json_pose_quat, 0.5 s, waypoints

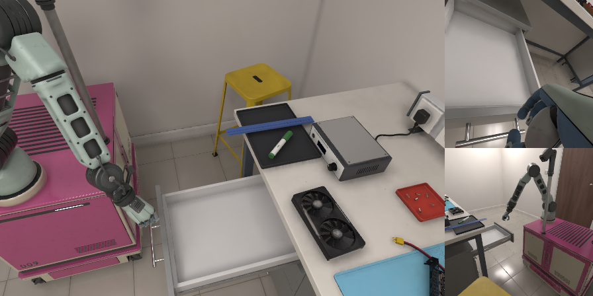R 540 378 162, -14 -9 -99, 64 75 -16, 10, tips 14 23 90, 15 54 91, 5 36 62, -8 34 55, -18 33 50. Camera 1069 494 972, -68 18 -71, 25 97 0
{"arm": {"position": [0.540, 0.378, 0.162], "rotation": [0.053, -0.346, -0.934, 0.065], "gripper": 0.010, "thumb": [0.014, 0.023, 0.090], "index": [0.015, 0.054, 0.091], "middle": [0.005, 0.036, 0.062], "ring": [-0.008, 0.034, 0.055], "little": [-0.018, 0.033, 0.050]}}

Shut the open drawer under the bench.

{"arm": {"position": [0.551, 0.310, 0.063], "rotation": [0.028, -0.272, -0.955, 0.115], "gripper": 0.003, "thumb": [0.014, 0.029, 0.089], "index": [0.015, 0.049, 0.090], "middle": [0.005, 0.036, 0.061], "ring": [-0.008, 0.034, 0.054], "little": [-0.018, 0.033, 0.049]}}
